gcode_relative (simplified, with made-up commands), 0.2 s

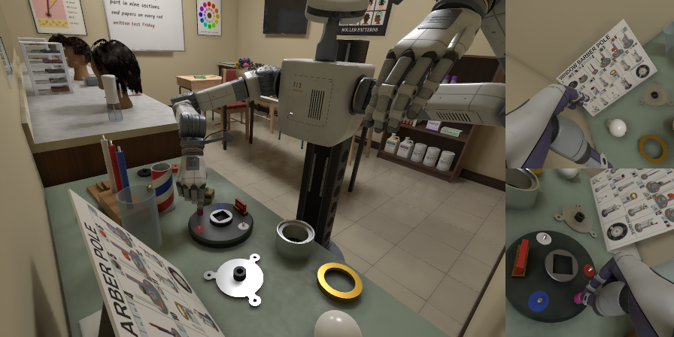R 558 -54 54, 0 0 -100, 64 77 0, 0, tips 15 42 124, 16 52 125, 6 45 63, -10 43 56, -22 42 51. L 515 360 385, 1 0 -100, -98 20 -1, 96, tips 15 12 123, 21 -106 124, 4 -106 125, -13 -107 122, -28 -104 102. Base. Camera 932 446 470, -69 -58 -44, -66 75 5

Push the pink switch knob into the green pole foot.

T1 G91 G1 X-0.1 Y1.1 Z14.8
T1 M100 (thumb) -1.2 -7.1 3.7
T1 M100 (index) -1.3 7.3 3.9
T1 M100 (middle) 0.0 0.0 2.1
T1 M100 (ring) 0.2 -0.2 1.3
